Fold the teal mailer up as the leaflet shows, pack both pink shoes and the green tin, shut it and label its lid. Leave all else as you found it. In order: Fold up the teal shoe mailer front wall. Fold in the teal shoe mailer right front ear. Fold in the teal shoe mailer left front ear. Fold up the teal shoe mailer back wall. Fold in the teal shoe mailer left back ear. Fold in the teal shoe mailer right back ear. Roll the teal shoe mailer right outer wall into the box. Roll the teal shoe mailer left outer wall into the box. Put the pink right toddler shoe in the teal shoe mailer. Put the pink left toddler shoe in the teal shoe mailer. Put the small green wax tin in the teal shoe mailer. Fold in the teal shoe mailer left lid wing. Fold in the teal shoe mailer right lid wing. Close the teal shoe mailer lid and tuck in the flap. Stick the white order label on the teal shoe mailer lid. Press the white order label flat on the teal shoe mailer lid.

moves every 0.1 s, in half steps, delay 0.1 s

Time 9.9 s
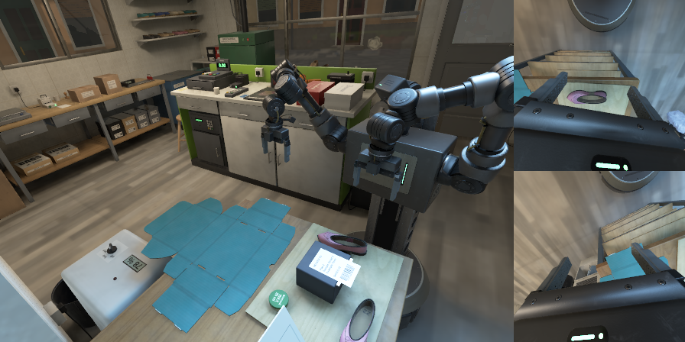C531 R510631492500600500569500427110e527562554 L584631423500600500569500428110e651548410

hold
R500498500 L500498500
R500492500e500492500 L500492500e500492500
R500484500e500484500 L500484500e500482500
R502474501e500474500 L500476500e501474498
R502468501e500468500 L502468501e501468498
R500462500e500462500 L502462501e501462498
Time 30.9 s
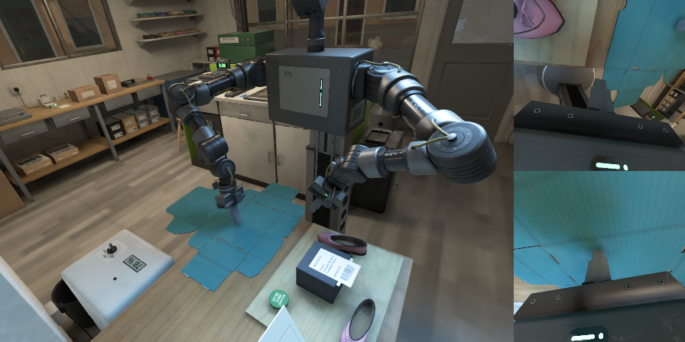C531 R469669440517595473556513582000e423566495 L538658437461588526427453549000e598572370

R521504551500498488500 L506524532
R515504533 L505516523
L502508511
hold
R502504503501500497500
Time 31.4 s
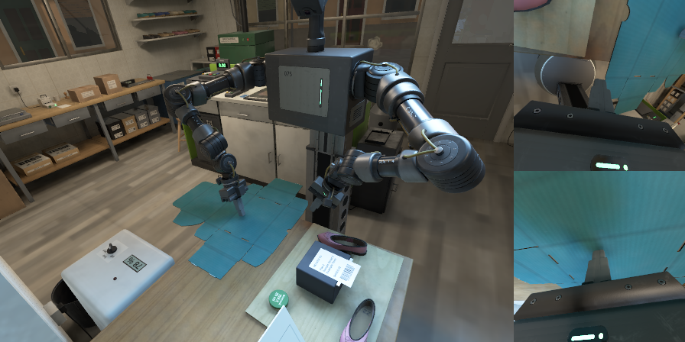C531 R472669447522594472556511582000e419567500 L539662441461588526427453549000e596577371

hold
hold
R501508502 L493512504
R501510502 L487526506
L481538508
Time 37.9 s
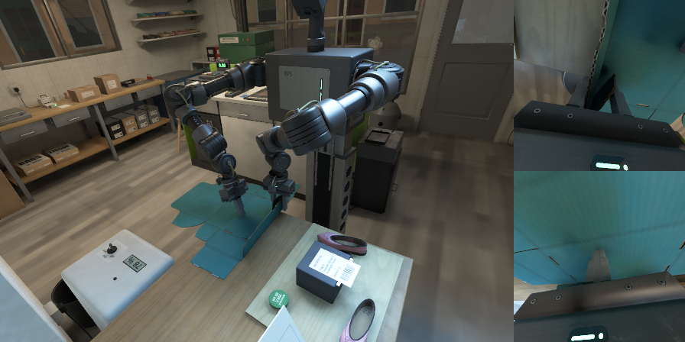C531 R473669448523593472556511582000e419568501 L509666451500600500415500553036e525565401

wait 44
L498500497
L490496485
L480488470
L471482457e512470485
L467476450500500500514
L473460444
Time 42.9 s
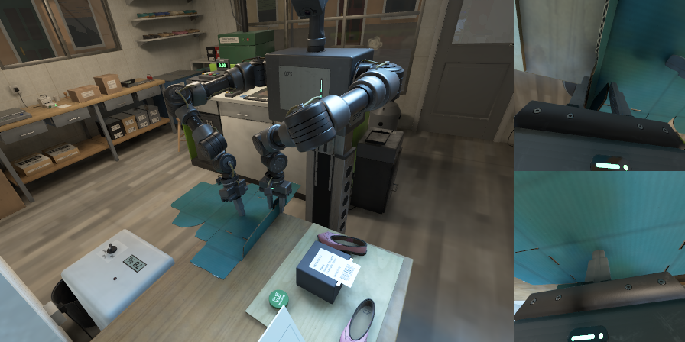C531 R473669448523593472556511582000e419568501 L504662443500600500415500553036e528560398

L478444441
L477436432
L475440426499500498490
L473450415
L474468407
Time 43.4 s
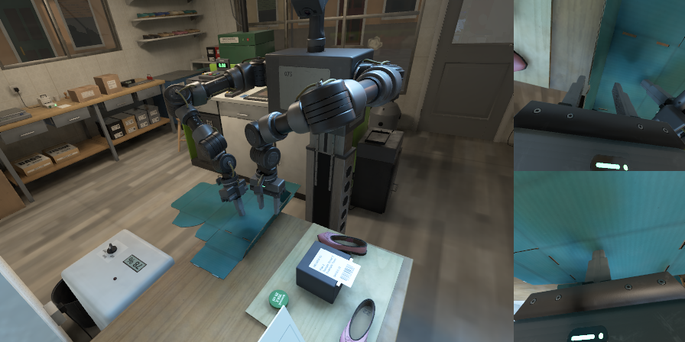C531 R473669448523593472556511582000e419568501 L498648427500600500415500553048e535548391

L483488398
L492504397e536496474
L498512398e530498480
L498512406
L498508427
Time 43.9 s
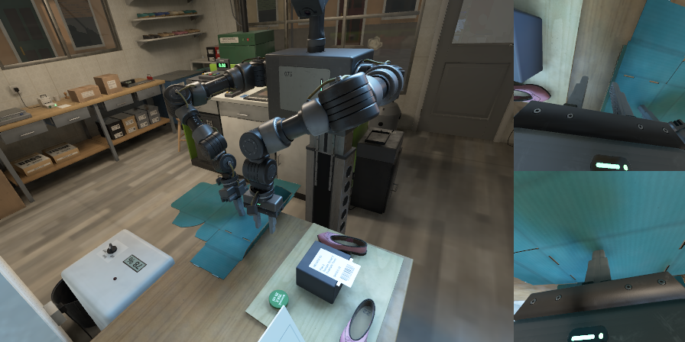C531 R473669448523593472556511582000e419568501 L495647398500600500415500553041e545545384

L499504451
L501504476
hold
hold
hold
L497518499
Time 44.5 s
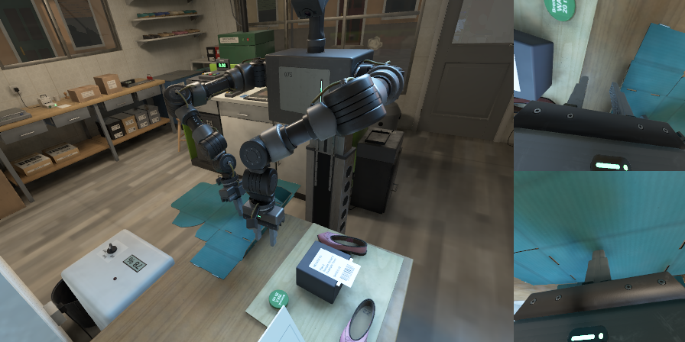C531 R473669448523593472556511582000e419568501 L495647391500600500415500553041e547546383

L497538499
L496562498
L489574498501502502538
L477570505
L463550517
